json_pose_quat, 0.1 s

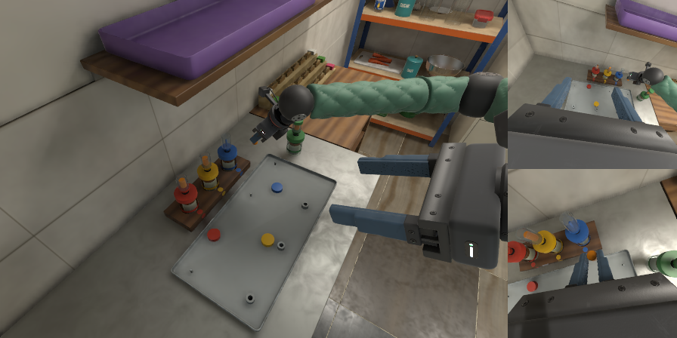R 945 -317 181, 58 -4 -81, -7 -100 0, 17. L 606 7 487, 88 -3 -47, -3 -100 1, 75. Base. Camera 599 232 725, 37 -57 -73, -84 -54 -1
{"right": {"position": [0.945, -0.317, 0.181], "rotation": [0.010, 0.952, -0.034, 0.305], "gripper": 0.017}, "left": {"position": [0.606, 0.007, 0.487], "rotation": [0.012, 0.858, -0.013, 0.513], "gripper": 0.075}, "base": [0.000, 0.000, 0.000]}

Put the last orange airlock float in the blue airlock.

{"right": {"position": [0.992, -0.300, 0.199], "rotation": [0.003, 0.952, -0.018, 0.306], "gripper": 0.015}, "left": {"position": [0.605, 0.007, 0.487]}}
